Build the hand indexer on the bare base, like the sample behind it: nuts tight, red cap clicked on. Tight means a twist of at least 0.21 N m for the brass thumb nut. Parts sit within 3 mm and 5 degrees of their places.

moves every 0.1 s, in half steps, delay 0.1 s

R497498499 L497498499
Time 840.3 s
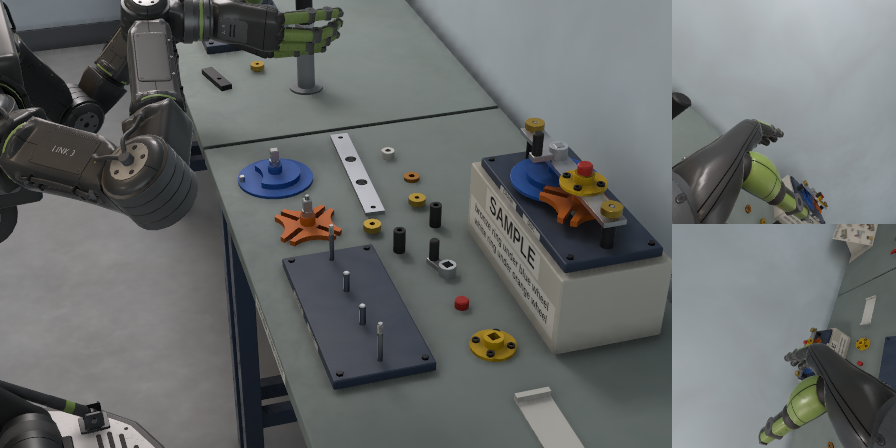C533 R489650615570496571570522432096t515488623i521606624m504606625r487607622l472604602e445672530 L470684724559487421421511439096t515512623i521394624m504394625r487393622l472396602e374747720

R497492499 L497492499
R497478499e501482502 L497478499e501480502
R497462499e500464500 L497462499e500464500
R497458499e500458500 L497456499e499458498
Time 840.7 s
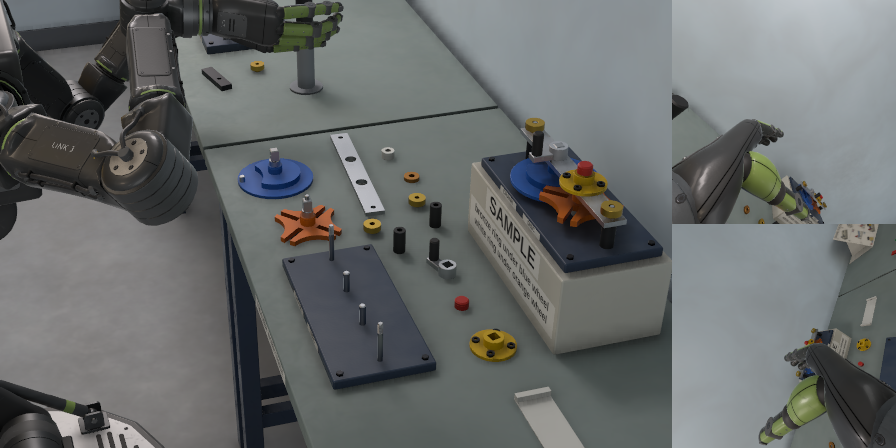C533 R489645615570496571570522432096t515488623i521606624m504606625r487607622l472604602e445668530 L470680724559487421421511439096t515512623i521394624m504394625r487393622l472396602e375743720

R497466499e500464500 L498466501e498464497
R497478499e500478500 L498480501e499478498
hold
hold
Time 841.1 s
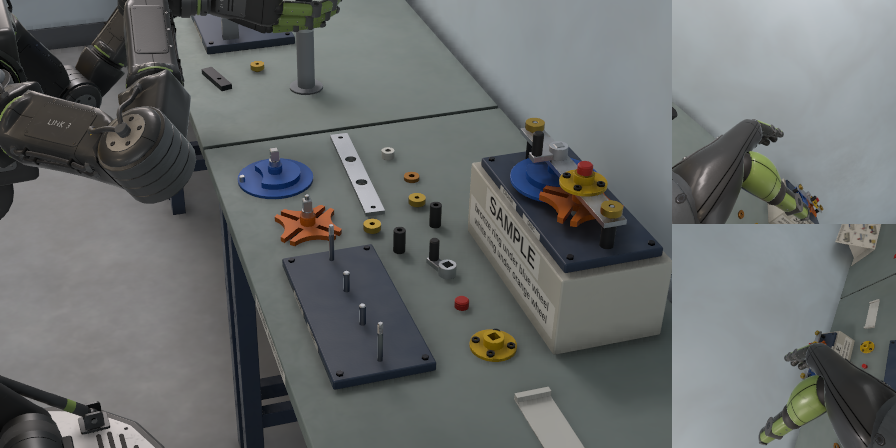C533 R490640615570496571570522432096t515488623i521606624m504606625r487607622l472604602e445663530 L470675724560487421421511439096t515512623i521394624m504394625r487393622l472396602e374737720

hold
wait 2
R498498501 Lm500502500
Li498500500m500519499r500511501l500502501
Li496500500m500544485r500542494l502524507
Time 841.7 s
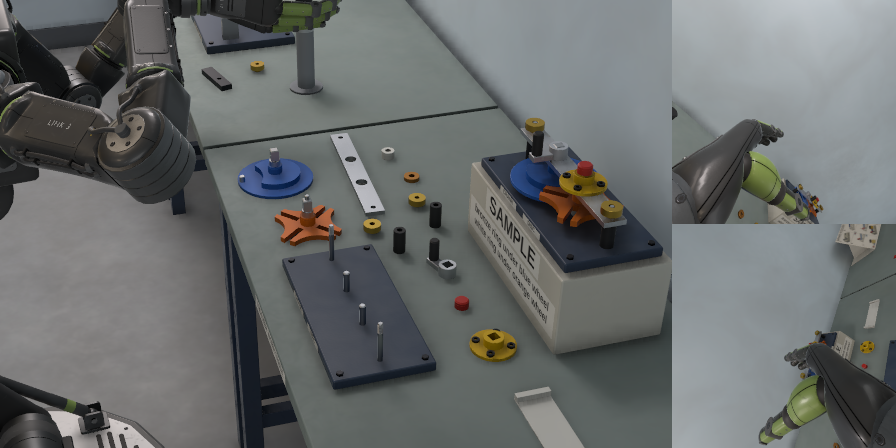C533 R490640615570496571570522432096t515488623i521606624m504606625r487607622l472604602e445663530 L470675724559487421421511439096t515512623i521394624m504395625r487393622l472396602e374738720

Li495500500m502555462r502564467l506554496
Lm502542456r503552448l507562468
Li498500500m502518468r502525456l504538454
Lr501504479l502512463
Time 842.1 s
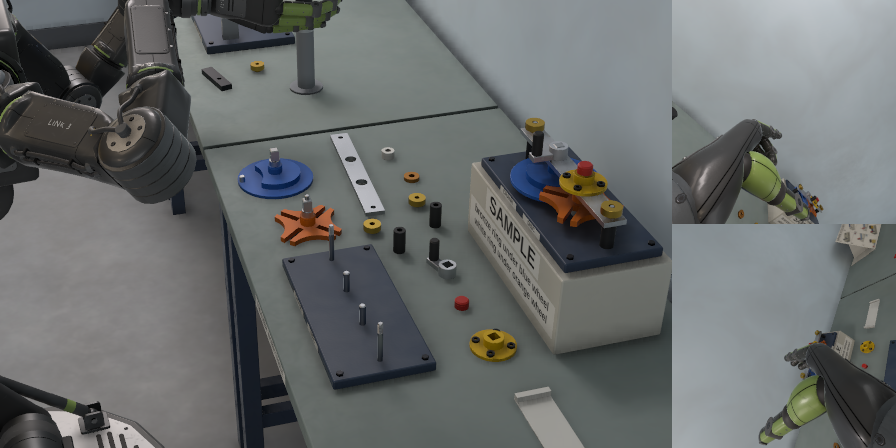C533 R490640615570496571570522432096t515488623i521606624m504606625r487607622l472604602e445663530 L470675724560487421421511439072t515512623i516396624m506455585r490460581l478459587e374738720

Lm500501494r500500495l500500484
Lm500500496r500499495l501500494
B500498500
Lm500500498r500500498 B500491499
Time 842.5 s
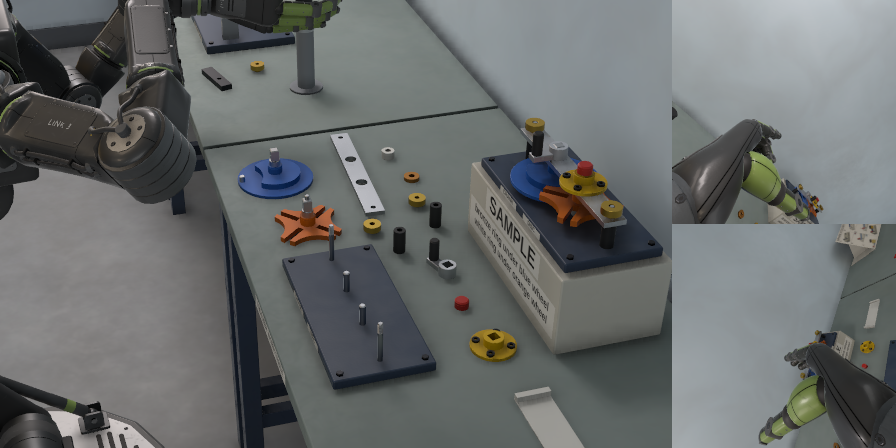C533 R490640615570496571570522432096t515488623i521606624m504606625r487607622l472604602e445663530 L470675724560487421421511439072t515512623i516395624m506456575r490460568l479461560e374738720

Lr500500499 B500482498
L500496490 B501473497
B501465496
B501458495
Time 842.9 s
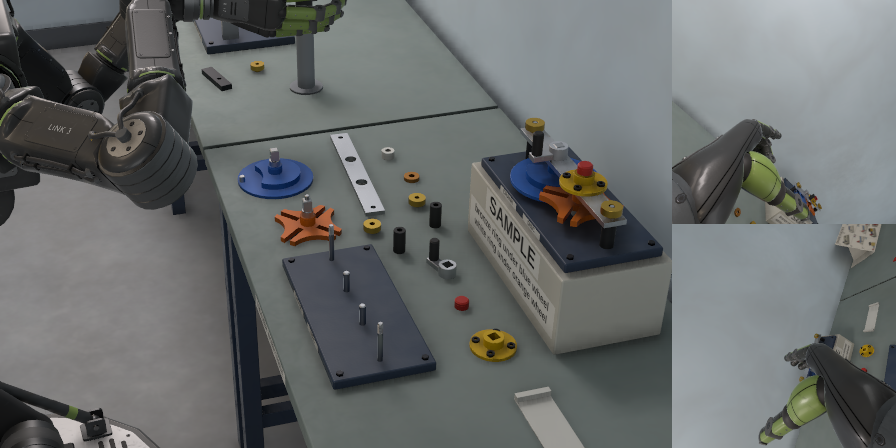C533 R492640606571496570569522431096t515488623i521606624m504606625r487607622l472604602e448663518 L474675715559487420421511440072t515512623i516395624m506456574r490460567l479461559e379738709

B500452494
B500446493
B501442493
B501440493
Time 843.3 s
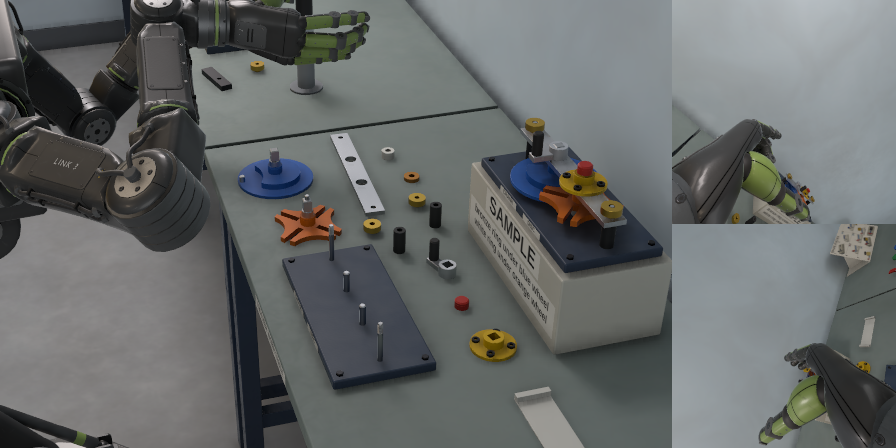C533 R499640586572496569568522430096t515488623i521606624m504606625r487607622l472604602e452663502 L482675695558487419420511441072t515512623i516395624m506456574r490460567l479461559e386738693

B501438493
B501438493
B501439493
B500441493
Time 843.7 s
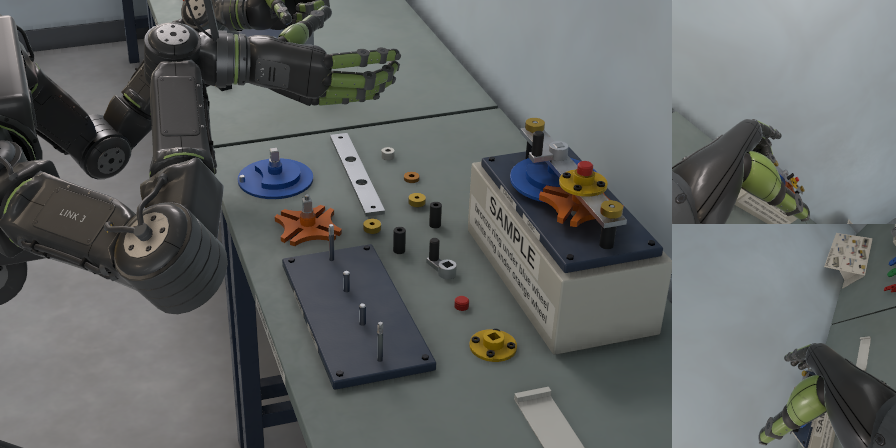C533 R509640553574496568567522429096t515488623i521606624m504606625r487607622l472604602e461663467 L495675663556487418419511443072t515512623i516395624m506456574r490460567l479461559e400738660

B500445493
B501450494
B501456495
B501463496
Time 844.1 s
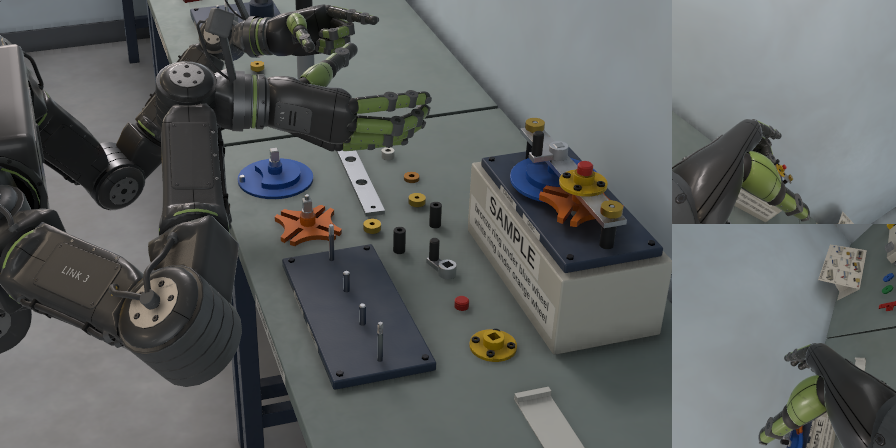C533 R515640527575496566565522428096t515488623i521606624m504606625r487607622l472604602e466663444 L503675637554487417417511445072t515512623i516395624m506456574r490460567l479461559e408738638

B500471496
B500479497
B500487499
hold
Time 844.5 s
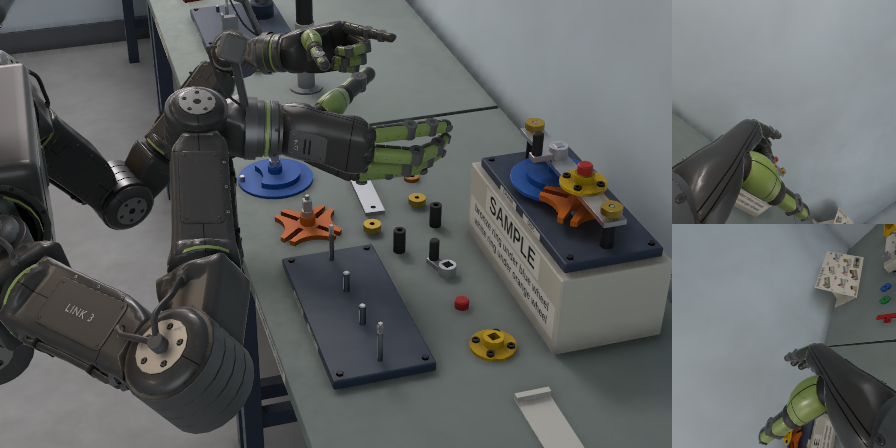C533 R519640515576496565565522427096t515488623i521606624m504606625r487607622l472604602e468663434 L508675625553487416417511446072t515512623i516395624m506456574r490460567l479461559e412738629

hold
L504520519509494506500t500498501i500502501 B500500500
L510542532516486513500t500488501i500511501
L515552536521482517500
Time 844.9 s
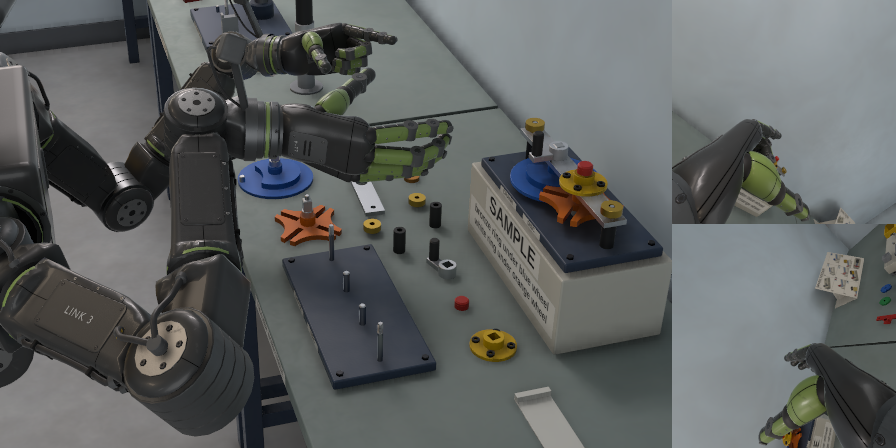C533 R518640516575496566565522427096t515488623i521606624m504606625r487607622l472604602e467663434 L509679628556493418418511443070t515511623i516396624m506456574r490460567l479461559e410737630

L517556539524480520500t500487501i499513498
L518560544523480523500i499513489
L517562546520480523500t500496498i501515483
L517560546520480523500t500494493i501511485
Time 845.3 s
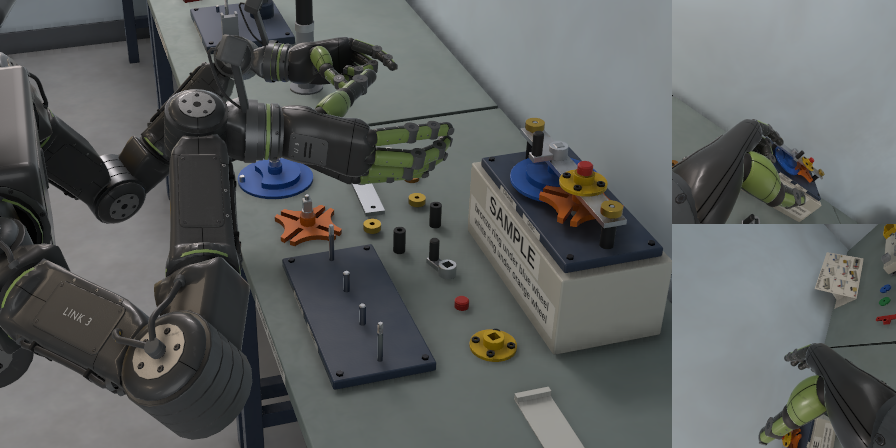C533 R519640515576496565565522427096t515488623i521606624m504606625r487607622l472604602e467663433 L514693637567516428426509433045t515497625i515416619m506456574r490460567l479461559e407736635

L519560545521478524500t500490485i500503492
L519560542521478524500t500490483i500503498
L519560542520480525500t500490488
L519560542518480526500t500498502i501506499m500500499r500499499
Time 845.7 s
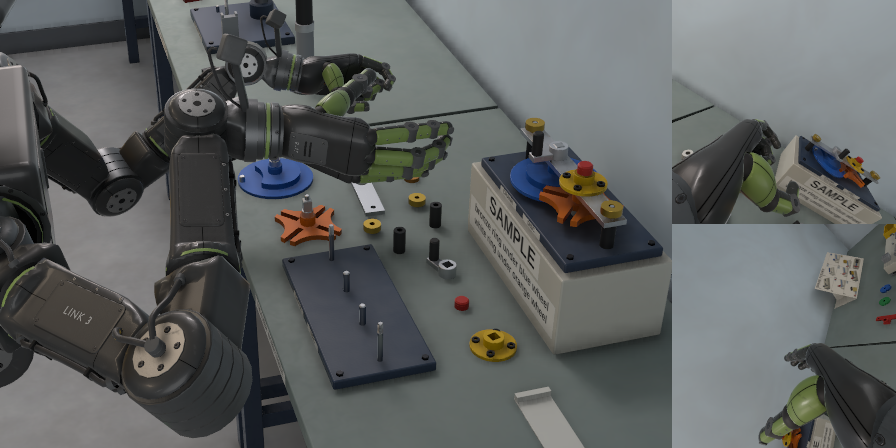C533 R519640515576496565565522427096t515488623i521606624m504606625r487607622l472604602e467663433 L518708648572539443436508424030t516485609i516424607m506456574r490460567l479461559e408734637

L520560544516478528500t500500501i500501500m501500500
L519562542516478528500t500497498i500503500r500500499
L521562541515480529500t501489493i501507498m500500498r500500497l500499498
L521562541514480527500t501484493i502512495m500500497l501500497
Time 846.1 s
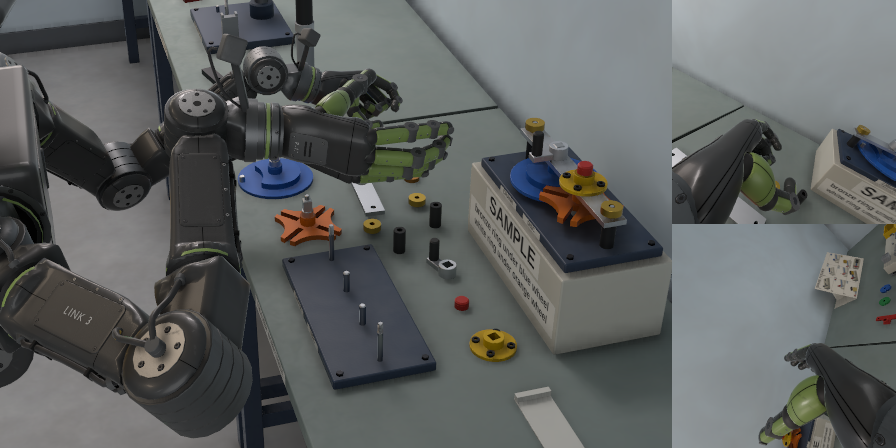C533 R519640515576496565565522427096t515488623i521606624m504606625r487607622l472604602e467663433 L523721657570557458446506416026t516483609i517427607m507456574r490460566l479461559e411733637

L521562541514480527500t500501500i499497501m499500501r500500501l500500501
L522564539513480530500m500500502r500500502l500500502
L522564539511478531500t500509502l500500502
L522564539510478529500
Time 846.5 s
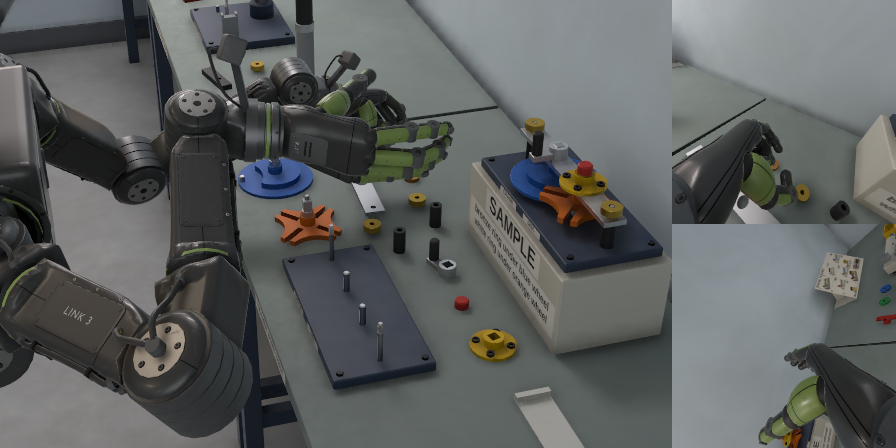C533 R519640515576496565565522427096t515488623i521606624m504606625r487607622l472604602e467663433 L528738668559577477459504409021t516478607i517427608m506456574r490460566l479461559e421727635

L522564539510480529500i500499500
L518560534508482529500
L515552526506484523500
L508528512503490512500
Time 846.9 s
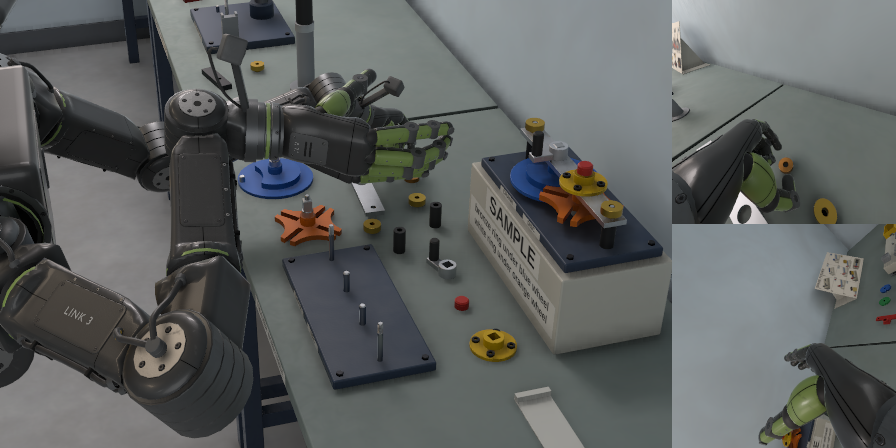C533 R519640515576496565565522427096t515488623i521606624m504606625r487607622l472604602e467663433 L532753677543590490472503404024t517480606i516426608m506456574r490460566l479461559e433718632

L499506503
hold
hold
hold
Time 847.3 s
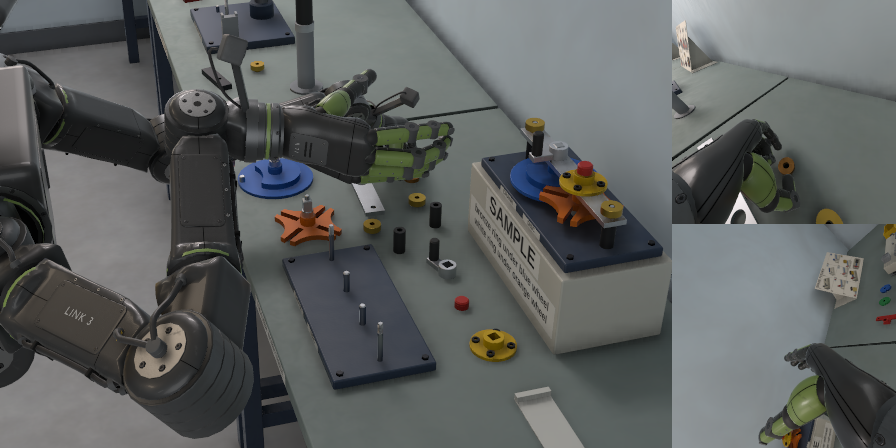C533 R518640515576496565565522427096t515488623i521606624m504606625r487607622l472604602e467663433 L533755678540591492475503403024t517480606i516426608m506456574r490460566l479461559e434718632

hold
hold
L497496499
hold
hold
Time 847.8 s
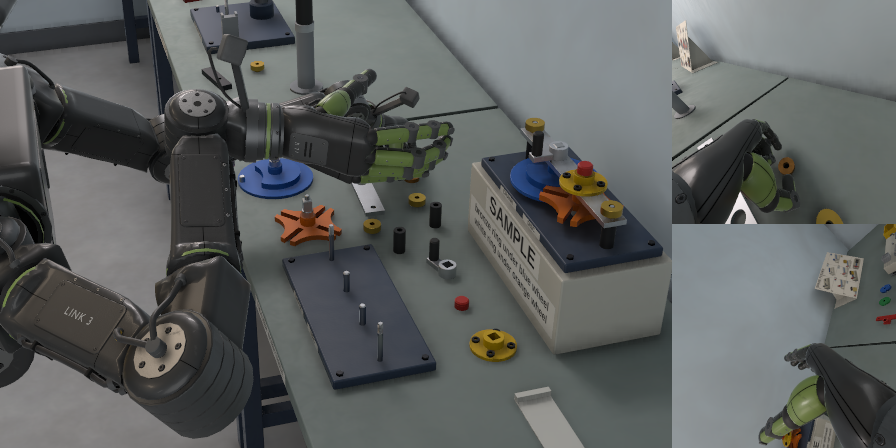C533 R519640515576496565565522427096t515488623i521606624m504606625r487607622l472604602e467663433 L533755678540591492475503403024t517480606i516426608m506456574r490460566l479461559e434718632

hold
L501508502
L502520503
L504522502
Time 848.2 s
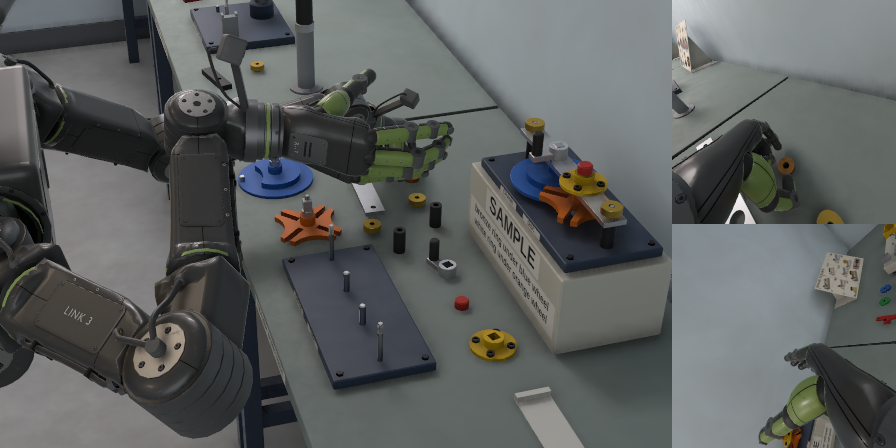C533 R519640515576496565565522427096t515488623i521606624m504606625r487607622l472604602e467663433 L533758678540591492474503403024t517480606i516426608m506456574r490460566l479461559e435717631

L501520502501500502500
L498512501
hold
hold
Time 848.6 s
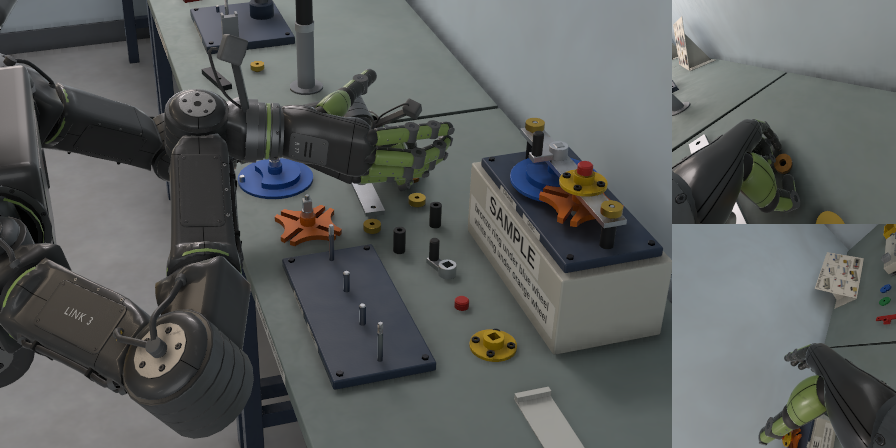C533 R519640515576496565565522427096t515488623i521606624m504606625r487607622l472604602e467663433 L534761679540592492474503403024t517480606i516426608m506456574r490460566l479461559e436716631

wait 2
L497500499
L499502498
L499506498502502499500
L498506501
L497506499
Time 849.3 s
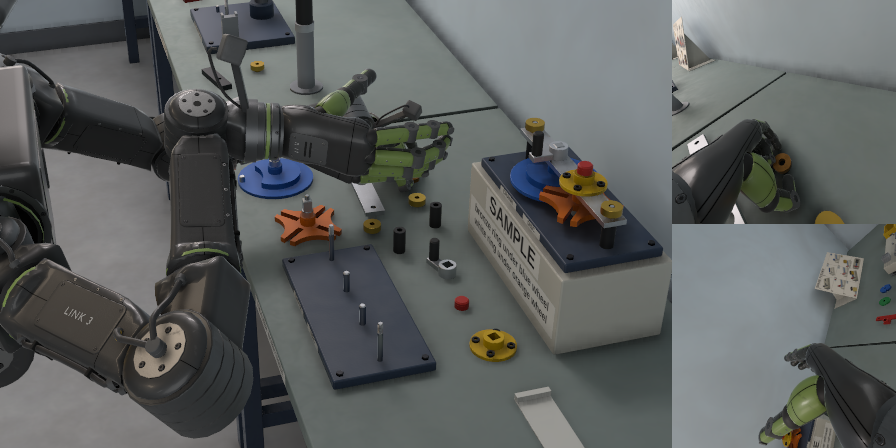C533 R519640515576496565565522427096t515488623i521606624m504606625r487607622l472604602e467663433 L534762679540591493474504404024t517480606i516426608m506456574r490460566l479461559e436716631

L497498499
hold
Lt499501501
hold
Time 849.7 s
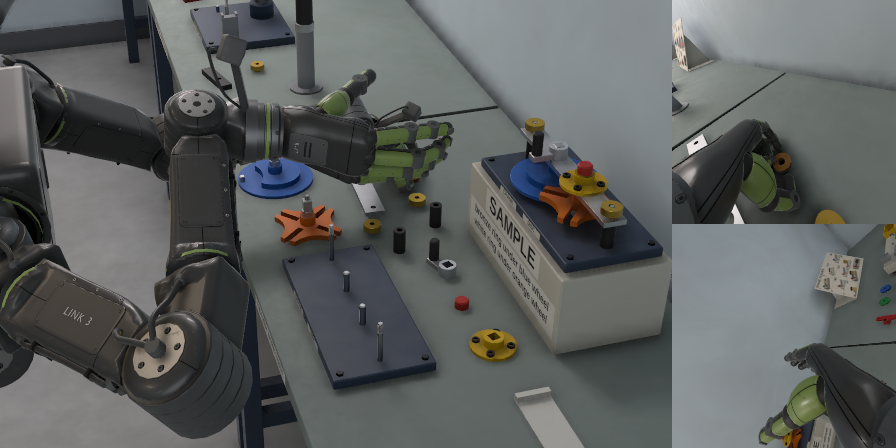C533 R519640515576496565565522427096t515488623i521606624m504606625r487607622l472604602e467663433 L534762679540591493474504404024t517480606i516426608m506456574r490460566l479461559e436716631

hold
hold
L496498501t500496500i500505500
hold
Li501505500
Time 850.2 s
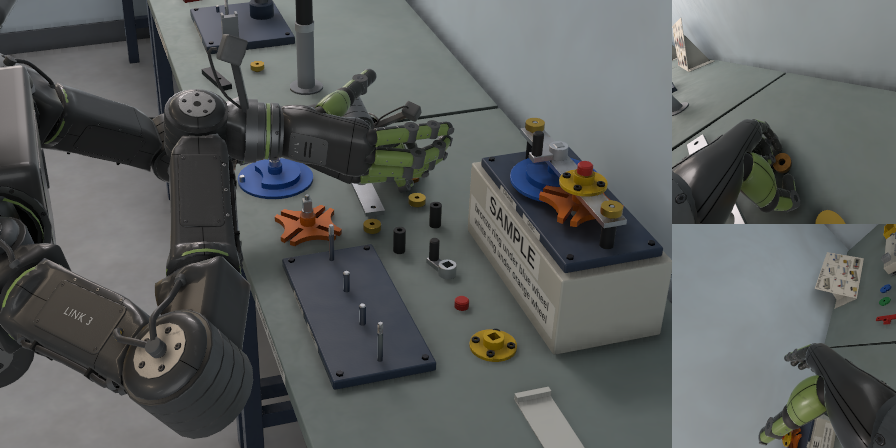C533 R519640515576496565565522427096t515488623i521606624m504606625r487607622l472604602e467663433 L534762679540591493474504404020t517478607i517429608m506456574r490460566l479461559e436716631

Lt500497500i500505500
Lt500497500i500505500
Li500505500
Lt501497500i501505500
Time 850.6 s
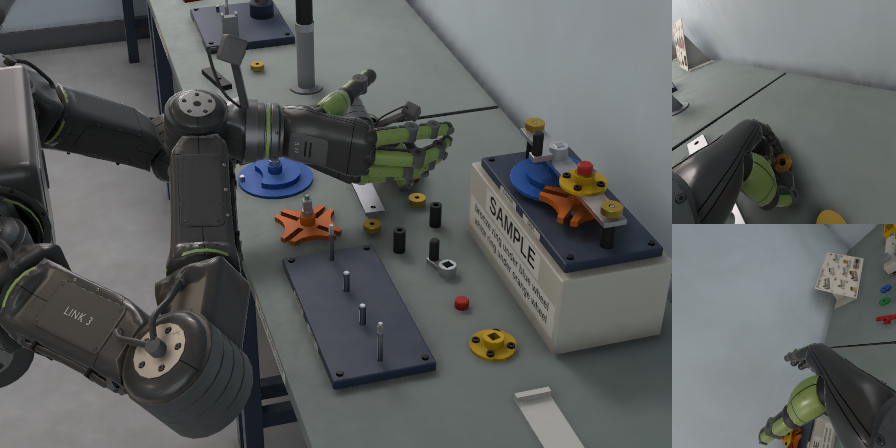C533 R519640515576496565565522427096t515488623i521606624m504606625r487607622l472604602e467663433 L534762679540591493474504404015t517475606i517434608m506456574r490460566l479461559e436716631

Lt500501500i500501500
L499500498t500499499i501502498m500500499r500500499l500500499
Lt500496498i501504497m500500497r500500497l500500497
Lt500494498i501506497l501500497
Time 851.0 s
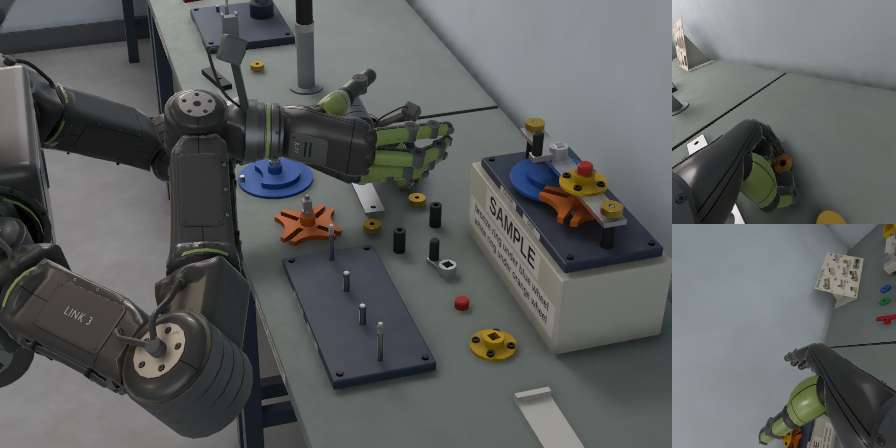C533 R519640515576496565565522427096t515488623i521606624m504606625r487607622l472604602e467663433 L534762679540591493474504404013t517474606i518436607m506456573r490460565l479461558e436716631

Lm500500497r500500497
Li501507498m500500497r500500497l501499498
L498500501i501506498m500500497l501500498
Li501507497m500500497r500500497l500500498
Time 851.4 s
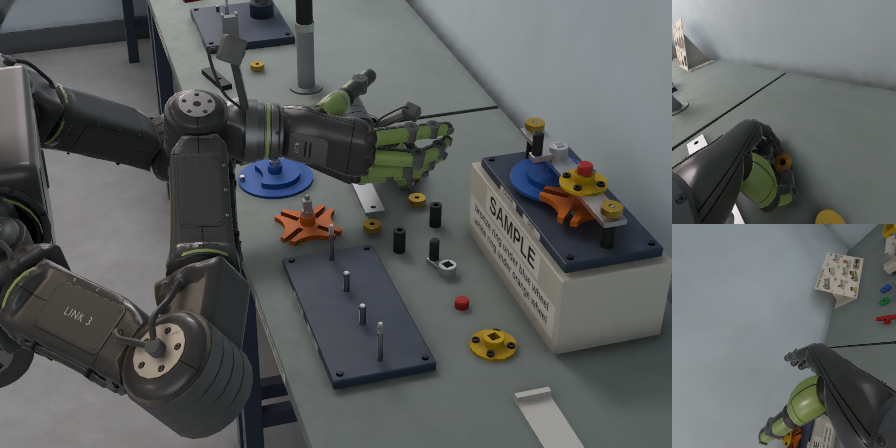C533 R519640515576496565565522427096t515488623i521606624m504606625r487607622l472604602e467663433 L534762679540591493474504404012t517473606i518435608m506456569r490460562l479460556e436716631

Li501507498m500500497r500500497l500500498
Lm500500497l500500498
Lt500496498i501508497m500500497r500499497l500499498
Lm500500497
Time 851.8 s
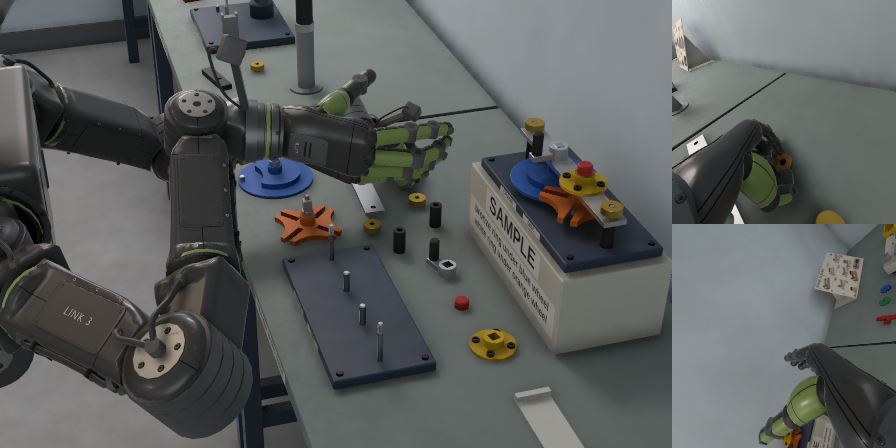C533 R519640515576496565565522427096t515488623i521606624m504606625r487607622l472604602e467663433 L534762679540591493474504404012t518473606i518435608m506456565r490460558l479460553e436716631

Lm500499498l500499499
Lm500499498r499499499l500499499
L497484495
L492454484499504498500
